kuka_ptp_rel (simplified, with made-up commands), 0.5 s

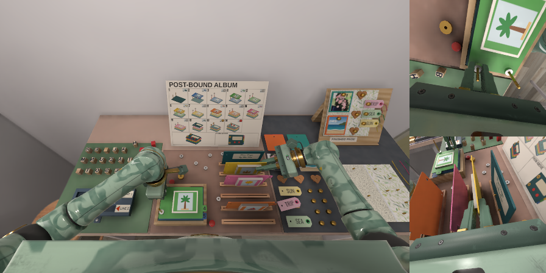R joints 11 26 -7 76 119 -103 -66, 391 -208 880, 1 86 -50, 100 0 3, 9. L joints 16 28 -48 111 71 -122 5, 307 150 857, -1 1 -100, -100 -1 1, 14. Torso joints 445. Base. Head 0 54. Camera 107 0 1472, 58 0 -81, 0 -100 0

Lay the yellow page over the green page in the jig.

R: PTP_REL {A1 -0.66, A2 11.08, A3 1.27, A4 13.93, A5 11.16, A6 -2.31, A7 13.33}
R: GRIP(0.0)
L: PTP_REL {A1 -0.39, A2 -0.30, A3 -0.45, A4 -1.84, A5 -2.53, A6 2.87, A7 -2.06}
L: GRIP(25.2)
